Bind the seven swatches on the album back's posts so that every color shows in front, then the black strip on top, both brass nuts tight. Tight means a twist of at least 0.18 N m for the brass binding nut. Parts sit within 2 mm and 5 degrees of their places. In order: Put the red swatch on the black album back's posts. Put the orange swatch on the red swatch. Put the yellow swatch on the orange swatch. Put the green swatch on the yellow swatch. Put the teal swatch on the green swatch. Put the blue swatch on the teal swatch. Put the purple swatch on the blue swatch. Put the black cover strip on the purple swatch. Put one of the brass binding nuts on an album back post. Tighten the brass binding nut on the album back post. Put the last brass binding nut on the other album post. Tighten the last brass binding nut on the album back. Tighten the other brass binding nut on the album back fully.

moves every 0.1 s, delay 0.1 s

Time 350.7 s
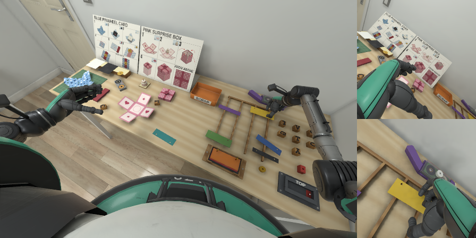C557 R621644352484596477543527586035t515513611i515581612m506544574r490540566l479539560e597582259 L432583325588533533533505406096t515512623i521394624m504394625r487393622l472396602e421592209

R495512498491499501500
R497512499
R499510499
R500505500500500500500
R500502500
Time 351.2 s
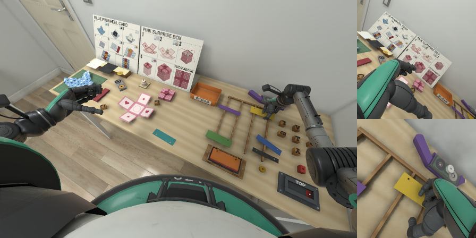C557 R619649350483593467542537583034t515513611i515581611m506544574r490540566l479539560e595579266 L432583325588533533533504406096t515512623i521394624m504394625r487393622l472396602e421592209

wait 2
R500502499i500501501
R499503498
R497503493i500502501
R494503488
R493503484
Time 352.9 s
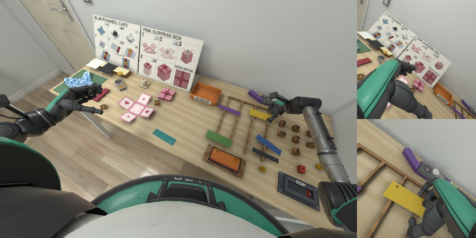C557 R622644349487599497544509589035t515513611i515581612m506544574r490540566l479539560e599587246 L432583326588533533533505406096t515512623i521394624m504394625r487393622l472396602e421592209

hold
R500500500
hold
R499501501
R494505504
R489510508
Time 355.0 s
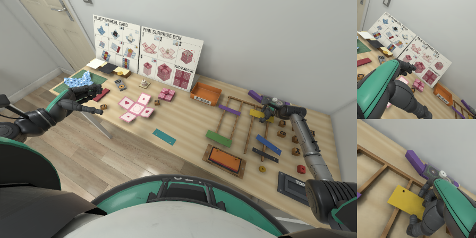C557 R619653354488599506545500589028t516517608i516577608m506544572r490540564l479539558e594590249 L432583326588533533533505406096t515512623i521394624m504394625r487393622l472396602e421592209

R500492500t500505498i501495498m500500497r500500497l501501498
R498482498m500500497l500501498
R491472490t500505499m500500497r500501498
R482469479t500506499i501494499r500501498l500501498
R469479465i501493498m500500497r500501498
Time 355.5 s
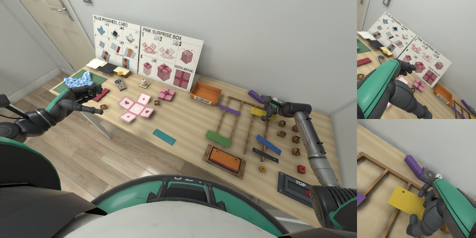C557 R617645351488599507545500589027t516518607i516576608m506544567r490541561l479540555e595590245 L432583325588533533533504406096t515512623i521394624m504394625r487393622l472396602e421592209

R459491454t500507498r500501497l500501498
R453500448
R453501447m500501498r500501498l500501498
R452501447
R453501447e484498448
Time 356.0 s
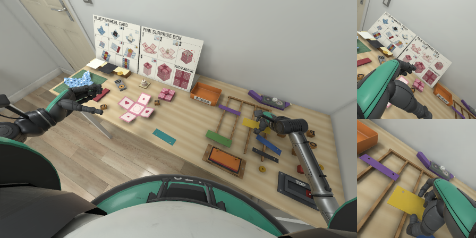C557 R596641328488599507546499589027t516518607i516576608m506545564r490542557l478542552e592595220 L432583326588533533533505406096t515512623i521394624m504394625r487393622l472396602e421592209

R452502447m500500499r500501498l500500499
R452502447
R453501448
R456501451
R463501459
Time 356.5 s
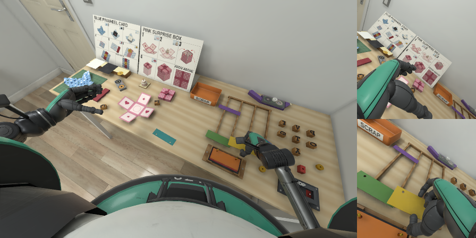C557 R572641301488599507546499589027t516518607i516576608m506545563r490543556l478542551e581592194 L432583326588533533533505406096t515512623i521394624m504394625r487393622l472396602e421592209

R472501470
R484500484
R494500494
hold
hold
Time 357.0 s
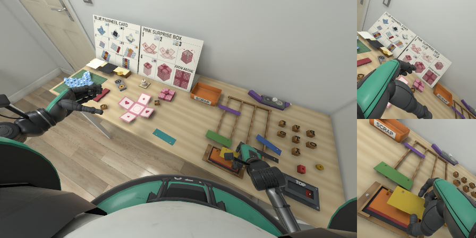C557 R562641291488599507546500589027t516518607i516576608m506545563r490543556l478542551e572587182 L432583326588533533533505406096t515512623i521394624m504394625r487393622l472396602e421592209

R493502502500500502500e501502502
R485503504501500504500
R481503505502500504500
R482503505502500504500
R488505503502500503500
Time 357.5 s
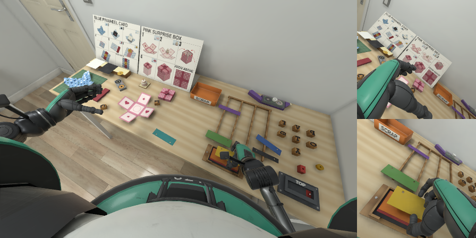C557 R556642292483598508546500589027t516518607i516576608m506545563r490543556l478542551e571588183 L432583325588533533533505406096t515512623i521394624m504394625r487393622l472396602e421592209

R496506501
R500507500
R500508500
R500506500
hold
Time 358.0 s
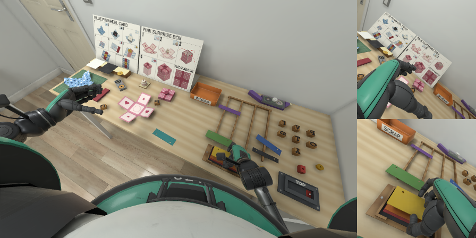C557 R554646293481598510546500589027t516518607i516576608m506545563r490543556l478542551e569589183 L432583326588533533533505406096t515512623i521394624m504394625r487393622l472396602e421592209

R500500500
hold
R500502500
R500510500
R500518500
R500515499501500501500
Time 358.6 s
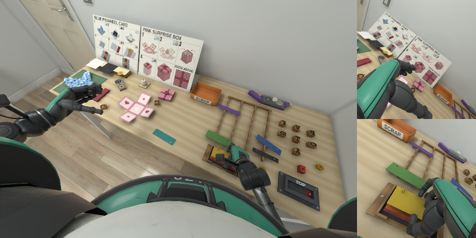C557 R554649293481598510546500589027t516518607i516576608m506545563r490543556l478542551e568589183 L432583326588533533533505406096t515512623i521394624m504394625r487393622l472396602e421592209

hold
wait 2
Rt500505499i501494498
R500499500t500502500i500498500
R500498500t500499500i500501500
R500495501i500502500
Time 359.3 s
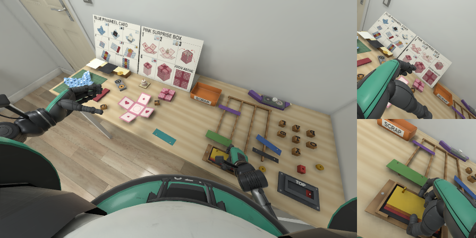C557 R554652293480597511546500589027t516518607i516576608m506545563r490543556l478542551e568589183 L432583325588533533533505406096t515512623i521394624m504394625r487393622l472396602e421592209

R500487501t499498500i500503500
R501479503t499497501i499502501m500499504r500499504l500499503
R502474513499501499500m500498507r500499503
R503474526498501498500m500498507r500498507l501498506
R504484540497501497500t500499500m500500506r500499504l501500503e502525543
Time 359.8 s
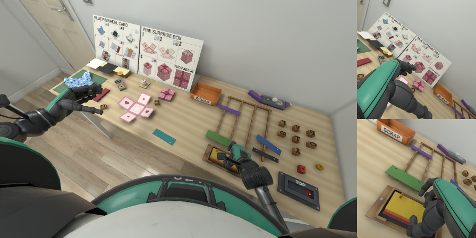C557 R555644295481598510546500589031t515515608i516579609m506543567r490542558l478541553e569590184 L432583326588533533533505406096t515512623i521394624m504394625r487393622l472396602e421592209

R505496546497501497500m500501504l500501503
R505504542497501497500m500501503r500500502l500500502
R503506532498501498500l500500502
R502504517499500498500m500500501r500500502
R501501506500500499500r500500502l500499501
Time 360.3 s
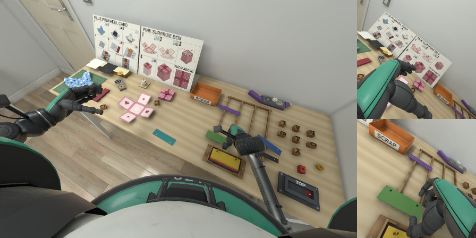C557 R557642314485599506548502588032t515515608i516579609m506544574r490541564l478540558e568600205 L432583325588533533533504406096t515512623i521394624m504394625r487393622l472396602e421592209

hold
Rl501499501
R499500499499500500500t500501500i500499499
R494501498492500501500e503503512
R489503497485500502500e510504526
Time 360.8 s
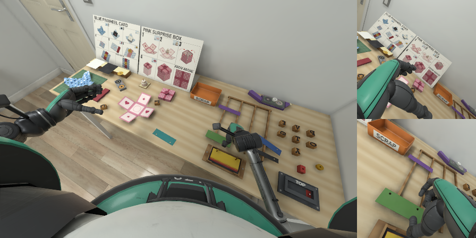C557 R557642316486599505548502588031t515515608i516579609m506543574r490541566l479539559e568601208 L432583326588533533533505406096t515512623i521394624m504394625r487393622l472396602e421592209

R487504497480500503500e507505534
R487504497480500503500e499505534
R488508497482499503500e499503531
R491511498485499502500e505500527
R495512499491500501500e506499517
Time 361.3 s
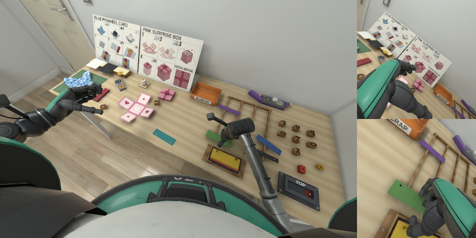C557 R551645313482595475547530583030t515516608i516578608m506543574r490541566l479539559e570603222 L432583325588533533533504406096t515512623i521394624m504394625r487393622l472396602e421592209

R499511499496500500500
R500508499
hold
hold
Ri500501501
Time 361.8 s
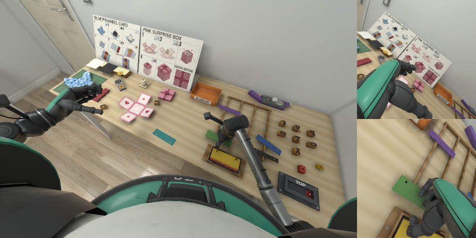C557 R550649312482593467546538580030t515516608i516578608m506543574r490541566l479539559e571603226 L432583326588533533533505406096t515512623i521394624m504394625r487393622l472396602e421592209

R500501500
R500502500i500502501
R501503500
R503503504
R507503508
R509502512i499504502
R510501512500500500500i499505502
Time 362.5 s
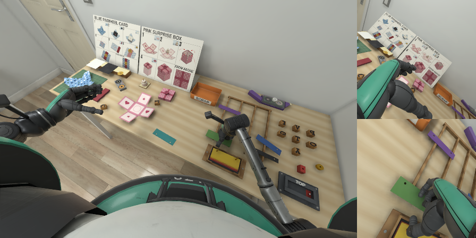C557 R551650314482593468546537581029t515516608i516575607m506543574r490541566l479539559e572603228 L432583326588533533533505406096t515512623i521394624m504394625r487393622l472396602e421592209

R507495508502500500500i499506502
R505488503505501499500i499507502
R505486501510501498500i499503500
R507488500514501497500i500498499
R510493501517501497500
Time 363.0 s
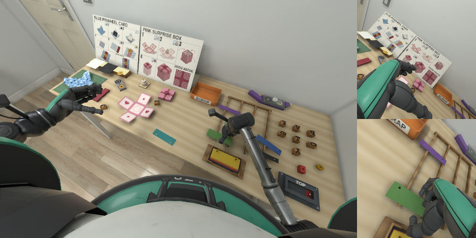C557 R554645317483596477547528584032t515516608i515582609m506543574r490541566l479539559e573602227 L432583325588533533533504406096t515512623i521394624m504394625r487393622l472396602e421592209

R512495502517501497500
R512497502517501497500
R511497502515501497500
R507498501510500499500
hold
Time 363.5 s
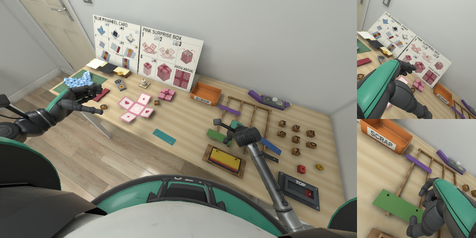C557 R560643319488599505550502587031t515516608i516579608m506543574r490541566l479539559e576600214 L432583326588533533533505406096t515512623i521394624m504394625r487393622l472396602e421592209

R500500500501500500500
hold
hold
R495504501
R489508501
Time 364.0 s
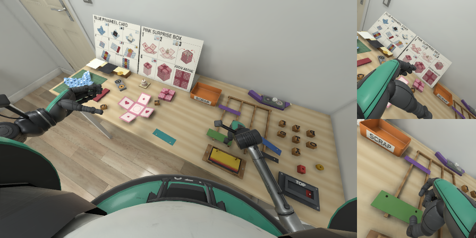C557 R560643319488599507550500587031t515516608i516579608m506543574r490541566l479539559e577600212 L432583326588533533533505406096t515512623i521394624m504394625r487393622l472396602e421592209

R485512501
R484513501500499499500
R488514501
R494514501
R498513501
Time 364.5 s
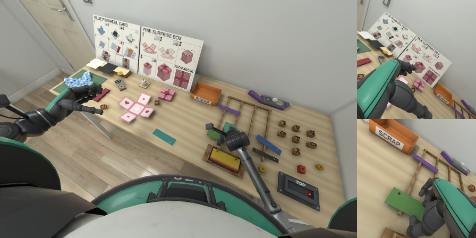C557 R554650320489599507549500587031t515516608i516579608m506543574r490541566l479539559e573601213 L432583326588533533533504406096t515512623i521394624m504394625r487393622l472396602e421592209

R499509500
R500505500
hold
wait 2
Rt501505498i501494499
R500500500t502510498i502489499
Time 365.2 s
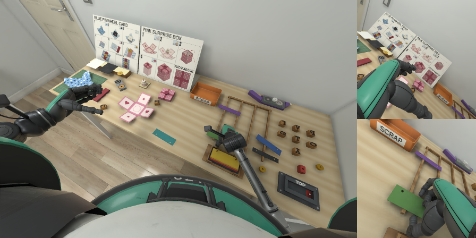C557 R553653320489599507549500587031t515516608i516579608m506543574r490541566l479539559e572601213 L432583326588533533533505406096t515512623i521394624m504394625r487393622l472396602e421592209

Rt500502500i500498499
Rt500503499i500497499m500500498r500500498l500500498
R500501500m500500497r500500497
Rm500500497l500500497
R500500500m500500497r500500497
R500494500m500500497l500501498
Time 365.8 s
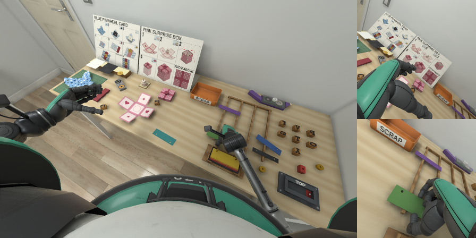C557 R553653320489599507549499587023t516520606i516574607m506544571r490541563l479539557e572601213 L432583326588533533533505406096t515512623i521394624m504394625r487393622l472396602e421592209

R501485499i500496499m500500497r499501498l500501498
R503474493t501505499i501495499r499501498
R505469485i501494499m500501498r500501498l500501498
R509477470500499501500e517488472
R514489458500498501500t500507499i501493498m500500497r500501498l500501498
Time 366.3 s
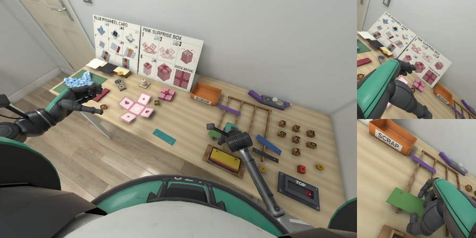C557 R555644317489599507549499587023t517520606i517574608m506544567r490541560l478541554e573600210 L432583325588533533533504406096t515512623i521394624m504394625r487393622l472396602e421592209

R516498451
R516500452500498500500m500500497r500501498l500501498
R514500459499498500500
R510500469
R506500483
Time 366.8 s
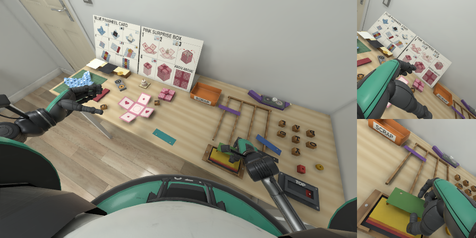C557 R562641295488599507546500589023t517520607i517573608m506544563r490543557l478542551e582588189 L432583326588533533533505406096t515512623i521394624m504394625r487393622l472396602e421592209

R502501494
Rt500507498m500501500r499501499
hold
R500499500501499501500
R501499499503499504500
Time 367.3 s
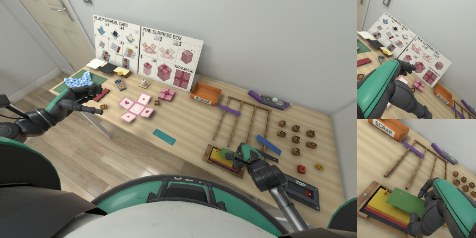C557 R563642291488599506546500589024t517520607i517573608m506545563r490543556l478542551e583585184 L432583326588533533533505406096t515512623i521394624m504394625r487393622l472396602e421592209

R502499499505499508500
R502499499507499510500
R500499499507498509500
R493501501505499506500
R485504505
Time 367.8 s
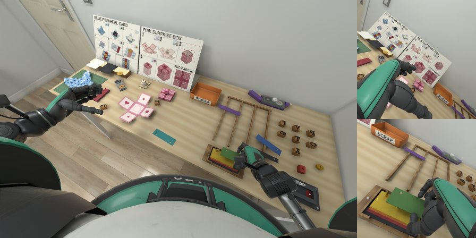C557 R563641290476596514544498590024t517520607i517573608m506545563r489544556l478542551e586579180 L432583326588533533533505406096t515512623i521394624m504394625r487393622l472396602e421592209

R480506506e488513506
R480506506
R488505504
R495505502
R500508499
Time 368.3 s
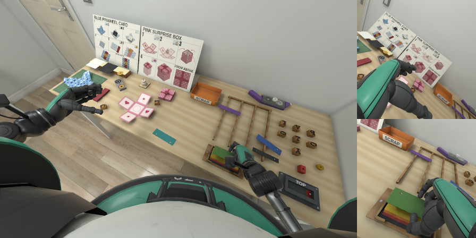C557 R555643293474595516544497590024t517520607i517573608m506545563r489544556l478542551e582584182 L432583325588533533533504406096t515512623i521394624m504394625r487393622l472396602e421592209

R500509499
R500506500
hold
hold
hold
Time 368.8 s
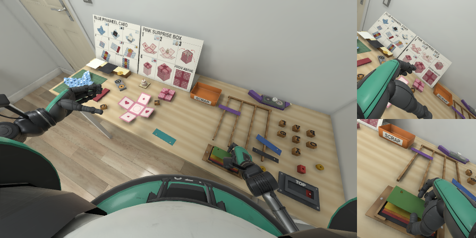C557 R555647293474595516544497590024t517520607i517573608m506545563r489544556l478542551e581585183 L432583325588533533533505406096t515512623i521394624m504394625r487393622l472396602e421592209

R500500500497499496500
R499500501495499493500
R499499501496499494500
hold
hold
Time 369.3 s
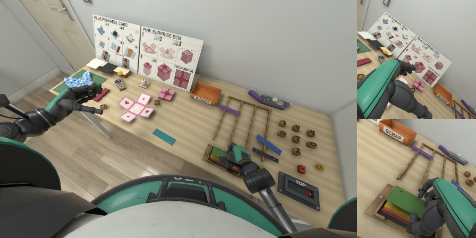C557 R555647293480597512543498590024t517520607i517573608m506545563r489544556l478542551e580586184 L432583325588533533533505406096t515512623i521394624m504394625r487393622l472396602e421592209

hold
R500509500500500498500
R500516500500500497500
R500514500
R500505500500500499500
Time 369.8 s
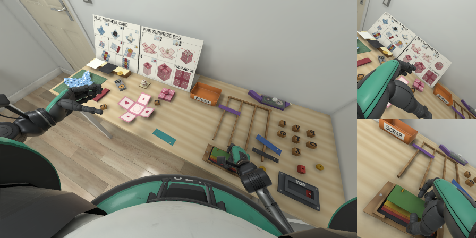C557 R555650293482598511543498590024t517520607i517573608m506545563r489544556l478542551e578587185 L432583325588533533533505406096t515512623i521394624m504394625r487393622l472396602e421592209

hold
hold
Rt499505498i501494498
Rt500502500i500498500
Rt500499500i500501500
Rt500498500i500502500
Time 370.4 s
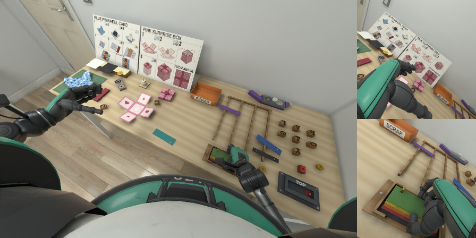C557 R555651293483598511543497590024t517520606i516574608m506545563r489544556l478542551e577588185 L432583325588533533533505406096t515512623i521394624m504394625r487393622l472396602e421592209

Rt499497500i500503500
hold
hold
R500499500
R500497500t500498501
R500487500m500500501
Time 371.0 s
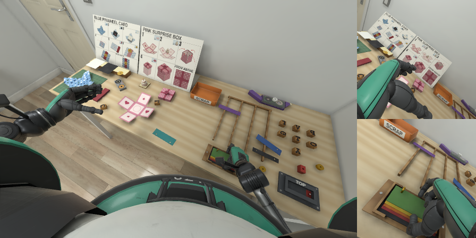C557 R555651293483598511543497590028t516518606i516576608m506545563r489544556l478542551e578588185 L432583325588533533533505406096t515512623i521394624m504394625r487393622l472396602e421592209

R498475501t501500500m500499505r500500503l500500503
R486467505t500501499m500498507r500498506l501498505
R472468509499501499500m500499508r501496505l501497506e484513511
R458479514499502499500r500498505l501498504e470521520
R449492518499503499500i500500499m500500504r500499503e463524527
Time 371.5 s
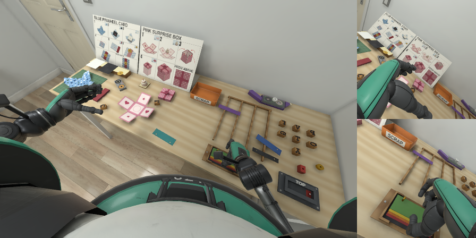C557 R550639295484598511543497590027t516517606i516576608m506543570r490541561l478540556e575589186 L432583326588533533533505406096t515512623i521394624m504394625r487393622l472396602e420592209

R444499520499503499500l500500502e472524536
R444499520499502499500r500500502e485522545
R445499520499502499500e491520552
R445500520499502500500e490516555
R445500520499502500500r500500501e487512558
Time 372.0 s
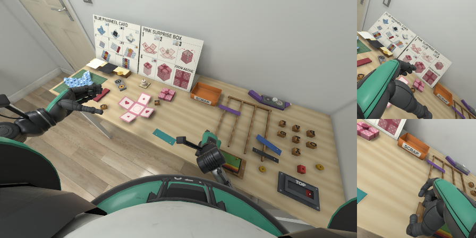C557 R523637304486599510547498588027t516518606i517576607m506543574r490540565l478539559e563601206 L432583326588533533533505406096t515512623i521394624m504394625r487393622l472396602e421592209

R445500519498502499500e481507557
R446502519498502499500e469502547
R448506518499502500500e465498540
R457512515499502500500e475496537
R469515511e487495534
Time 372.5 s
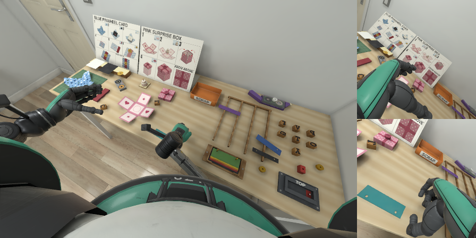C557 R495639314488599508551499586027t516518606i517576607m506543574r490540566l478539559e551604231 L432583326588533533533504406096t515512623i521394624m504394625r487393622l472396602e421592209

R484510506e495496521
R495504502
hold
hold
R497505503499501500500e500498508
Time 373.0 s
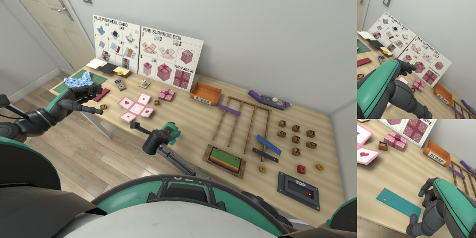C557 R486643317489599507552500586027t516518606i517576607m506543574r490540566l478539559e548602241 L432583325588533533533504406096t515512623i521394624m504394625r487393622l472396602e421592209

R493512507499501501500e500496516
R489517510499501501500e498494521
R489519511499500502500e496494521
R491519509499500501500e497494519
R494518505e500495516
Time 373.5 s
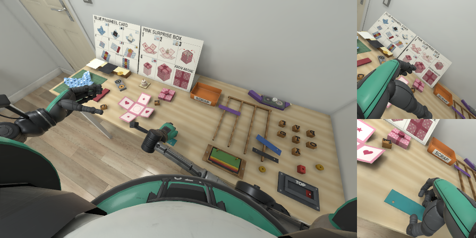C557 R482649321488599506553501585027t516518606i516576607m506543574r490540566l478539559e547600248 L432583326588533533533504406096t515512623i521394624m504394625r487393622l472396602e421592209

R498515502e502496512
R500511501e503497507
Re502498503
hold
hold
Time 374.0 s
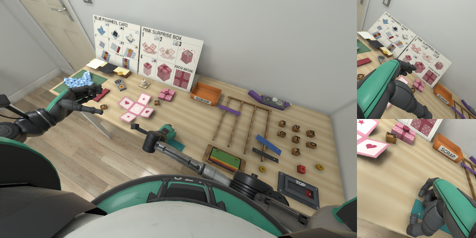C557 R481656322487599506553502585027t516518606i517576607m506543574r490540566l478539559e547598254 L432583326588533533533505406096t515512623i521394624m504394625r487393622l472396602e421592209

R500491500e505499506
R501481499i499500501e510497511
R507470496e515498508
R515467490e520501499
R526477482e529505490
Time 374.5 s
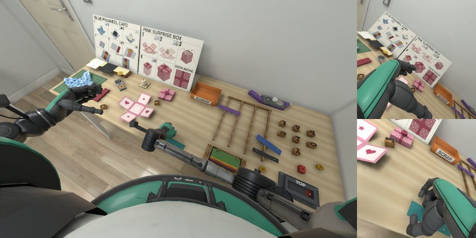C557 R482649321487599506553502585027t516518606i516577608m506543574r490540566l478539559e551598256 L432583325588533533533504406096t515512623i521394624m504394625r487393622l472396602e421592209

R533490477e536506484
R533498477500500499500e534505483
R526499482e527502486
R515501490
R505500497
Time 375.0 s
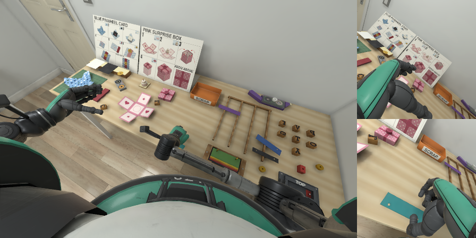C557 R496643311487599506552501585027t516518606i516576608m506543574r490540566l478539559e566600250 L432583326588533533533505406096t515512623i521394624m504394625r487393622l472396602e420592209

hold
hold
R497506502
R493512504
R490517506
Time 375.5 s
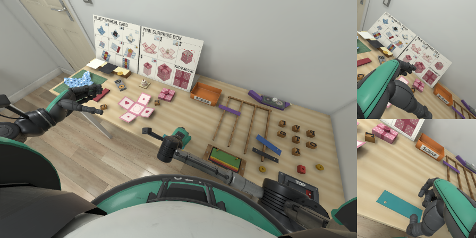C557 R497644311488599506553501585027t516518606i516576608m506543574r490540566l478539559e567600249 L432583326588533533533505406096t515512623i521394624m504394625r487393622l472396602e421592209

R489519506
R491520505
R494518503500499501500
R498514501
R500510500
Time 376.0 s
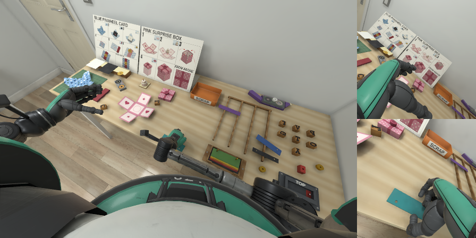C557 R492653313488599506552502585027t516518606i516576608m506543574r490540566l478539559e562600250 L432583326588533533533504406096t515512623i521394624m504394625r487393622l472396602e421592209

R500506499
hold
hold
hold
R500502499499500500500t501505500i501494500
Rt501511500i501489500
